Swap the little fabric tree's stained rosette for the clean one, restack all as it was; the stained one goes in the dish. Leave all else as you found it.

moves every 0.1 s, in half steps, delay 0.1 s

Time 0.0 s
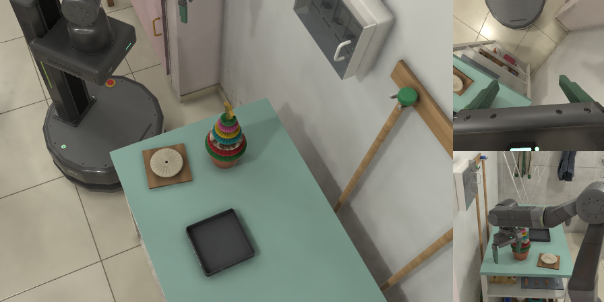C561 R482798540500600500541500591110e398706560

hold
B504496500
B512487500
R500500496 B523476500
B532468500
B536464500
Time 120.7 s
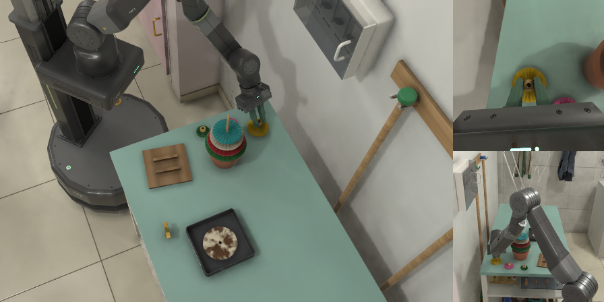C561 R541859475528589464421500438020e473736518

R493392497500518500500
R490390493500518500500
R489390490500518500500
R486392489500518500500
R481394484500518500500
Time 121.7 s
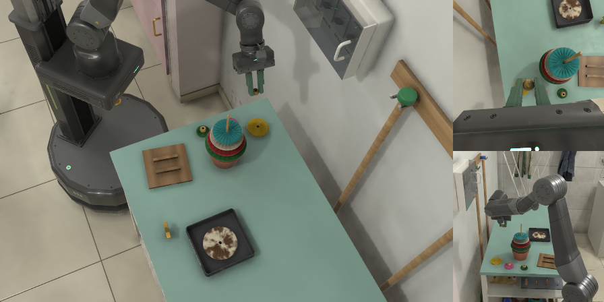C561 R530804465515589457406500467020e445716524

R427488427500518500500
R427498427498516499500
R439508442498512499500
R458510462499508502500
R479506483499504502500
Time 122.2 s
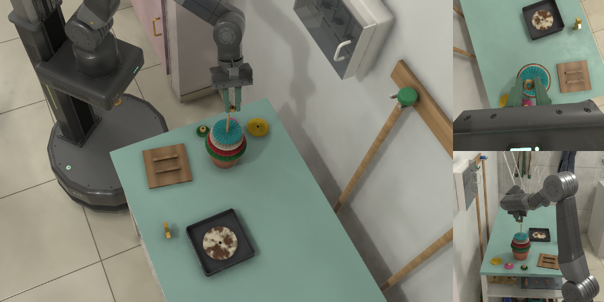C561 R513803447509589456402501481020e437714518

R493502497
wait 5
R499498502
hold
hold
hold
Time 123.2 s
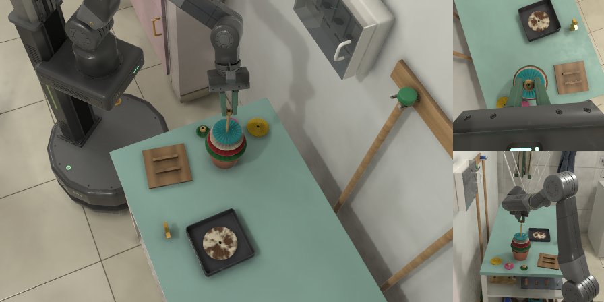C561 R512803446508589455402500482020e437714518

R499508502
R499518502
R497524501
R497526501
R497538501
R497550501
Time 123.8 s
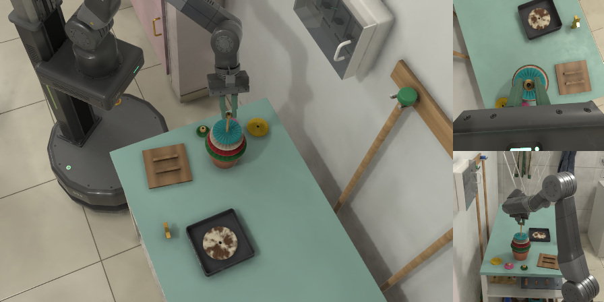C561 R512808446508589455402500482020e439715517

R497562501
R499564502
R499552502
R497534501
R497518501
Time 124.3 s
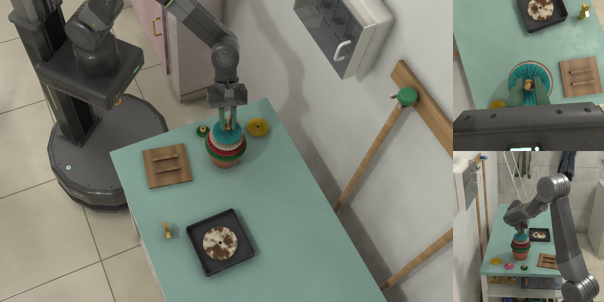C561 R512824446508589455402500482020e446718514

R497508501500500500516
hold
hold
hold
hold
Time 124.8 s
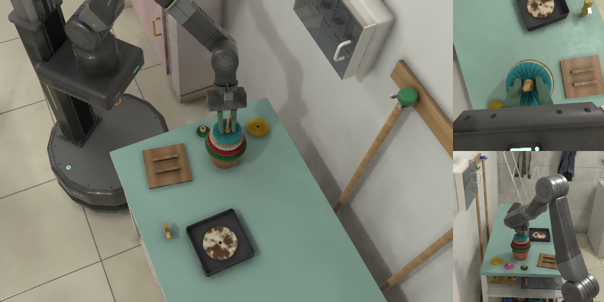C561 R512826446508589455402500482035e447719513

hold
hold
R499498502
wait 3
R495494520
R494490539500500500540
R503490553500500500540
R517492553500498500540
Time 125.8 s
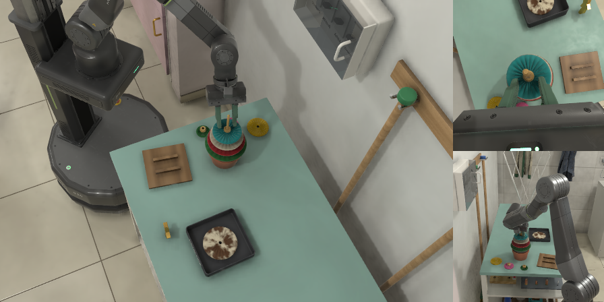C561 R512825451508589455402500482036e445718515

R526494544500488500540
R530496535501478498529
R543500534501470498500
R557502539500466500500
R560510540500464500500
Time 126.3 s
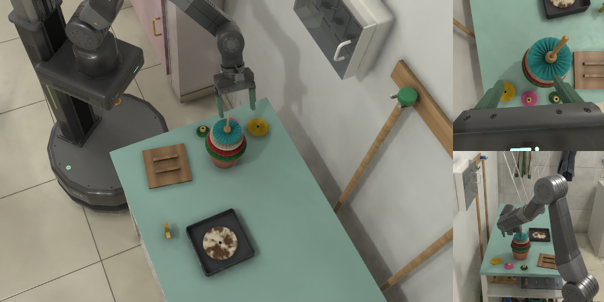C561 R521825463516589457406500465090e446717520

R556518536500464500500
R545526531500466500500
R538532527501468498500
R530532521501478498500
R522536515500488500500
